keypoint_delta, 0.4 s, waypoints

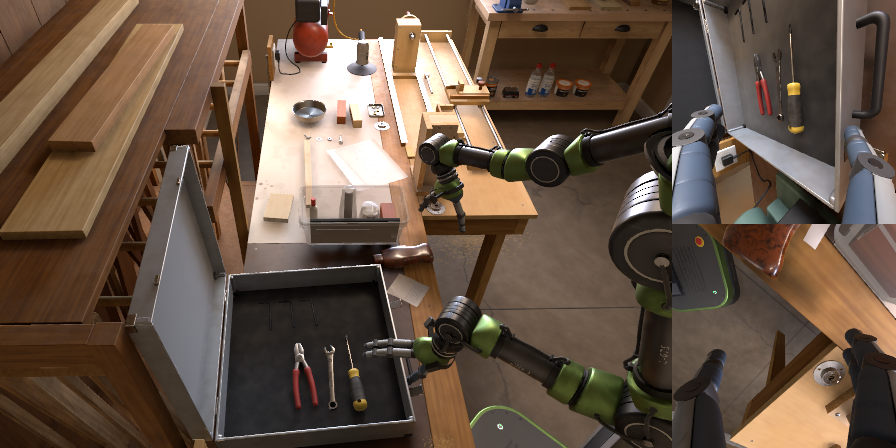R 351 1022 1099, 0 100 0, -73 0 69, 126, tips 0 -75 146, 12 74 147, -12 74 147. L 137 987 559, -72 68 11, 68 73 -10, 126, tips 0 77 145, 12 -74 147, -12 -74 147. Camera 1108, 1 69 72, 100 -1 0

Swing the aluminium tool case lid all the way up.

R499500499501500500501500500 L496499500488490501507504500t500485505i500500499m500499500
